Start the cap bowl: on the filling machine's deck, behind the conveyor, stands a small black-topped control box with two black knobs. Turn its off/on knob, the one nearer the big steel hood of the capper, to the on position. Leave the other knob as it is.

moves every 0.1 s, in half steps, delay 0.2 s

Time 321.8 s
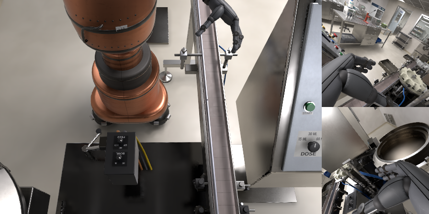C563 R383638378589523462456528415080t513490603i518589604m503590605r489590602e368558453 L537639368459530414409488539080t513510603i518411604m503411605r489410602e533556450

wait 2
Li501500500r500509501
Lm501500500r500536496
Li502500500m502500500r502554473
Lr502544457
Lr502521462
hold
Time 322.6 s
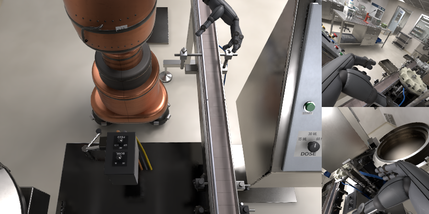C563 R383638378589523462456528415080t513490603i518589604m503590605r489590602e368558453 L537639368459530414409488539080t513510603i519411604m505411605r490457588e533556450

hold
L499502498t500499500i500501500m500501500r500499495
L488514483504498498500t500488501i500515501m500512500
L472528466507496495500t500488501
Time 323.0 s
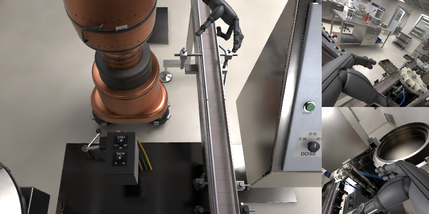C563 R383638378589523462456528415080t513490603i518589604m503590605r489590602e368558453 L537639368459530414409488539080t513511603i520411604m505411605r491467559e533556450

L458542453510496493500t500487501i500512500m500512500
L445554445514494492500t500495500i500504500m500505500
L439558446516494491500t500496500m500505500
L434560450516492491500t500492500i500504500m500504500
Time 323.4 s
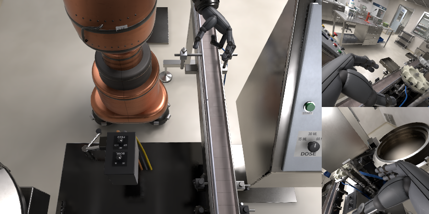C563 R383638378589523462456528415080t513490603i518589604m503590605r489590602e368558453 L531646361463536415407489536059t513497605i520426605m505424605r491466555e529561437

L432558455516492491500t500498500i500501500m500502500
L431558458518490490500
L428558460517490488500i500498500
L424558461517490488500
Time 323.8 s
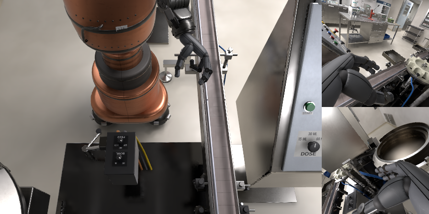C563 R383638378589523462456528415080t513490603i518589604m503590605r489590602e368558453 L517659350470549418405491529051t513492605i520429605m505427605r491466555e518569420

L424554461518488490500
L424552461518488490500
L420552463517488488500
L420550463517488488500
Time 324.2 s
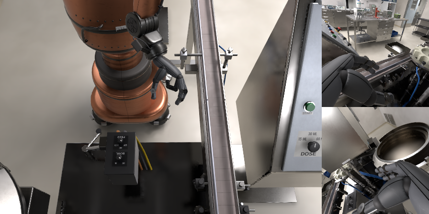C563 R383638378589523462456528415080t513490603i518589604m503590605r489590602e368558453 L503671342480560422402495522054t513494605i520427605m505427605r491466555e505576411

L419550465518488490500
L420548467518488490500
L423548473518490490500
L429546479516490493500
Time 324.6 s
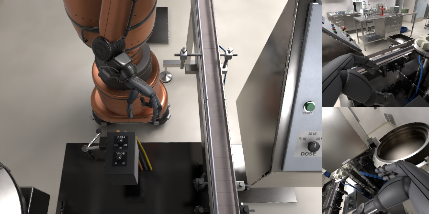C563 R383638378589523462456528415080t513490603i518589604m503590605r489590602e368558453 L484684334493572431401502511054t513494605i520427605m505427605r491466555e484592403

L443536485515492494500
L462526493511494495500
L479514498
hold
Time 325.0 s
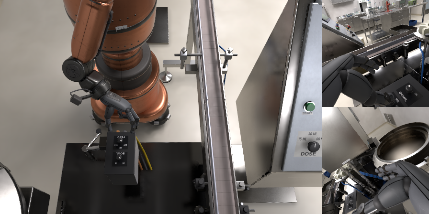C563 R383638378589523462456528415080t513490603i518589604m503590605r489590602e368558453 L471693330502580440400507505054t513494605i520427605m505427605r491466555e475606401

hold
hold
hold
hold
L500498500
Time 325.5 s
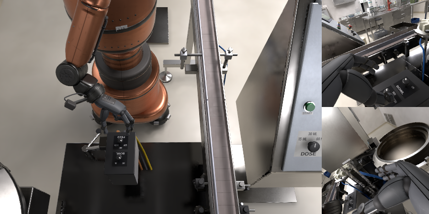C563 R383638378589523462456528415080t513490603i518589604m503590605r489590602e368558453 L469695330503581441400507505054t513494605i520427605m505427605r491466555e474606401

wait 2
L501506487t500495500i500505500m500505500
L501516473502502499500
L502528464t500495500i500505500m500505500
L502530460t500496500i500505500m500505500
L500532461t500496500i500505500m500505500
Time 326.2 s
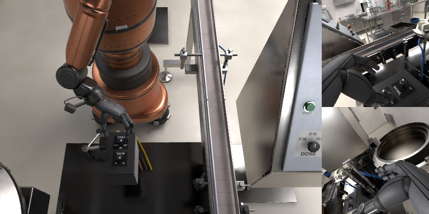C563 R383638378589523462456528415080t513490603i518589604m503590605r489590602e368558453 L469696327503581442400507505047t513491605i520431605m505431605r491466555e474610400

L500532465t500496500i500505500m500505500
L501530471t500496500i500505500m500505500
L501526478t500496500i500505500m500505500
L501520487t500496500i500505500m500505500
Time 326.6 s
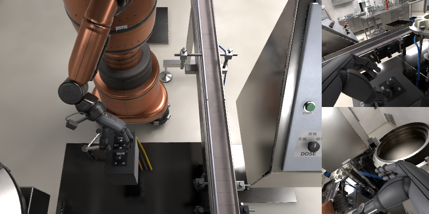C563 R383638378589523462456528415080t513490603i518589604m503590605r489590602e368558453 L469704317503581442400507505036t513486605i520437605m505437605r491466555e473626399

L500514491t500496500i500505500m500505500
L500508496t500496500i500505500m500505500
Lt500495500i500505500m500505500
Lt499495500i500505500m500505500
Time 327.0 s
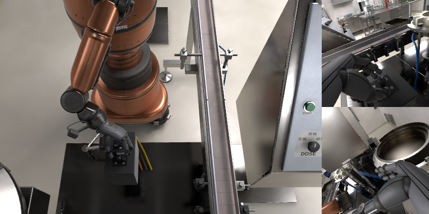C563 R383638378589523462456528415080t513490603i518589604m503590605r489590602e368558453 L470708314503581442400507505025t513481605i520443605m505443605r491466555e472633400

Lt499495500i500506500m500505500
Lt500495500i500501500m500506500
Lt500495500m500500499
Lt500499499i500503499m500502499
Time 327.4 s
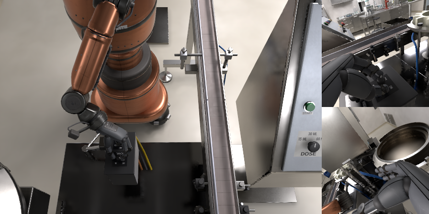C563 R383638378589523462456528415080t513490603i518589604m503590605r489590602e368558453 L470708314503581442400507505015t512476605i520448606m505448606r491466555e472633400

Lt500495498i499507498m500504498
Lt501491497i499509498m500508497r500500498
Lt501488496i498509497m500508496
Lm500507497r500500497
hold
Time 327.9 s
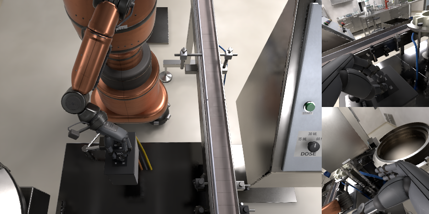C563 R383638378589523462456528415080t513490603i518589604m503590605r489590602e368558453 L470709314503581442400507505011t513473604i520449606m505450605r491466553e472633400

L498498501500502500500r500500498
L498498501500508500500r500500498
L500498500500516500500m499507497r500500498
L502498499500526500500
L502498499500534500500t501489497r500499498
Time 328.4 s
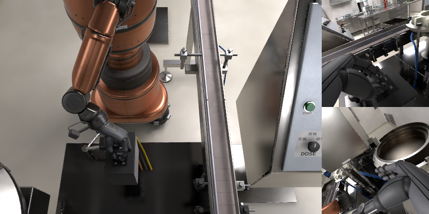C563 R383638378589523462456528415080t513490603i518589604m503590605r489590602e368558453 L470709314501581442401507509011t513473604i520449606m506450605r491466551e474630399

L502498499500538500500
L504498498501538502500
L504498498501538502500r500499498
L502498499500538500500
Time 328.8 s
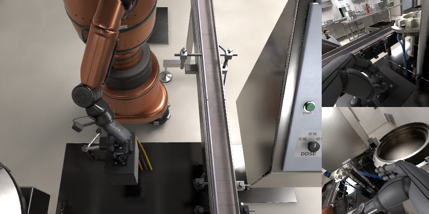C563 R383638378589523462456528415080t513490603i518589604m503590605r489590602e368558453 L470708314486581443406507534011t513473604i520449605m505450605r491465549e478620398

L502498499500538500500
L504500498500538500500
L504500498502538499500
L502500499502538499500
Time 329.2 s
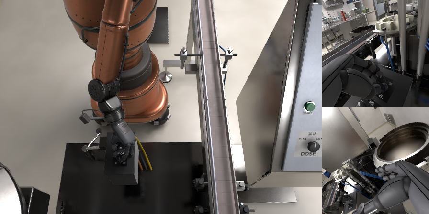C563 R383638378589523462456528415080t513490603i518589604m503590605r489590602e368558453 L470708314472581448417507556011t513473604i520449605m505450605r491464547e482616397

L502500499500538500500
L502502499500538500500t499488496i499508498m500505498r500499500
L502502499501538502500
L502502499501538502500
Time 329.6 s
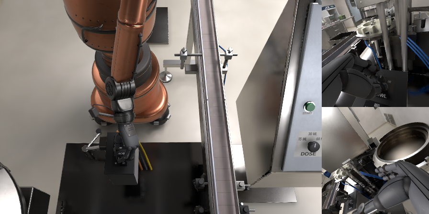C563 R383638378589523462456528415080t513490603i518589604m503590605r489590602e368558453 L470708314457581460439507579011t513474604i520449605m505451605r491464547e495614396

L502504499500538500500
L500504500502538499500
L500504500502538499500
L500504500501540502500
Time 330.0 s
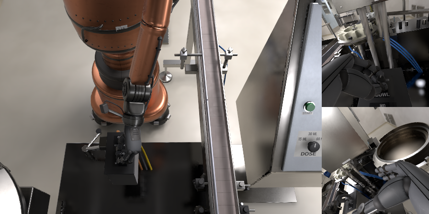C563 R383638378589523462456528415080t513490603i518589604m503590605r489590602e368558453 L470708314448581473463507593010t513473604i520449606m505451605r491463547e509619397

L498506501501540502500
L498504501500538500500
L498504501500538500500
L498504501501538502500t500491497i498510496m500507497
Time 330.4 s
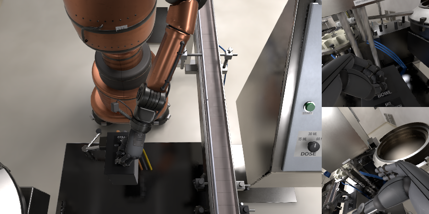C563 R383638378589523462456528415080t513490603i518589604m503590605r489590602e368558453 L470708313442581490491507599010t512472604i520449606m505450605r491463547e523632401

L498504501501534502500
L496504502501530502500
L497504503500518500500
hold
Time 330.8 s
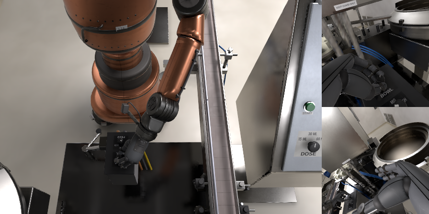C563 R383638378589523462456528415080t513490603i518589604m503590605r489590602e368558453 L471707313442581505517507598010t513472604i520449606m505451605r491463547e521647403

hold
Lt499493498i499508498m500504498
L498502505t500498499i500503499m500501499
Lt500501500i500499500m500499500
L497500503t500504500i499497500m500497500
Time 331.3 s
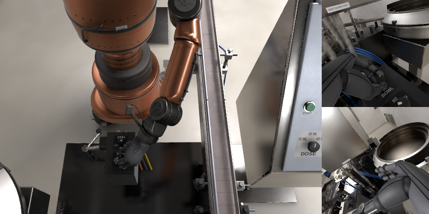C563 R383638378589523462456528415080t513490603i518589604m503590605r489590602e368558453 L471707313442581507522507597010t513472603i520448606m505450605r491463547e521647403

Lt500506501i499496500m500496500
L496498502t500518501i499483499m500481500r500501504
L498496501t500521501i500477499m500472499r500503505
L500492500i500483499m500478499r500502505
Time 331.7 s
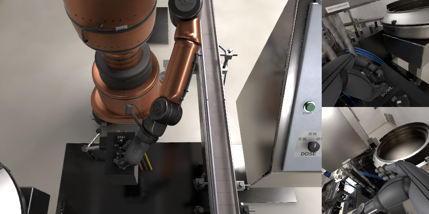C563 R383638378589523462456528415080t513490603i518589604m503590605r489590602e368558453 L471708313442581508522507597019t513476604i520444606m505446605r491463547e521647403

L503478501500498500500t499510500m501492500r500501504
L505462502500496500500i500499500r500500504
R501498502 L514440507500492500500
L524428516501490502500
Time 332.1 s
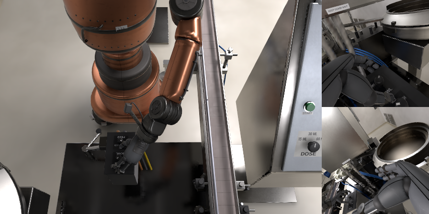C563 R383638378589523462456528415080t513490603i518589604m503590605r489590602e368558453 L471704313442581507521507598060t513496605i520424605m505422605r491466553e524643403

L542424525501490502500m500501500
L551424532500490500500
L557430536500492500500
L561438539500492500500
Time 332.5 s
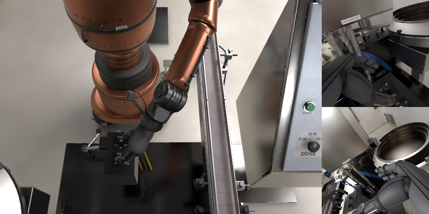C563 R383638378589523462456528415080t513490603i518589604m503590605r489590602e368558453 L477689317441581503514507599060t512497605i520424605m506424606r491466555e538625407

L552454534500494500500
L539468524501496502500
L520484511
hold
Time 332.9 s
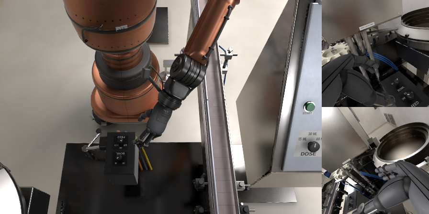C563 R383638378589523462456528415080t513490603i518589604m503590605r489590602e368558453 L489678325442581500509507599060t512497605i520424605m506424605r491466555e548614415

L498500501
hold
hold
L500498500
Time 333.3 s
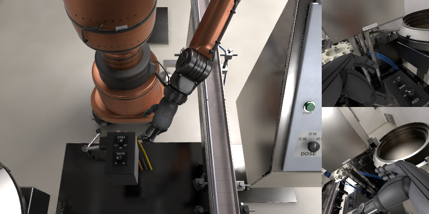C563 R383638378589523462456528415080t513490603i518589604m503590605r489590602e368558453 L490676326441581500508506599060t512497605i520424605m506424605r491466555e549613416

hold
hold
hold
hold
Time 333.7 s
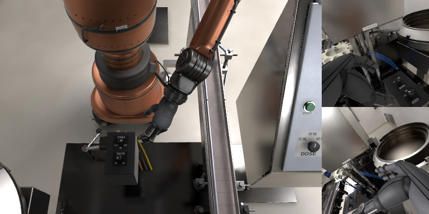C563 R383638378589523462456528415080t513490603i518589604m503590605r489590602e368558453 L490676326441581500508506599060t512497605i520424605m506424605r491466555e549613416

hold
hold
hold
hold
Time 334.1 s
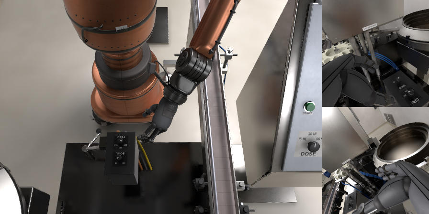C563 R383638378589523462456528415080t513490603i518589604m503590605r489590602e368558453 L490676326441581500508506599060t512497605i520424605m506424605r491466555e549613416

done
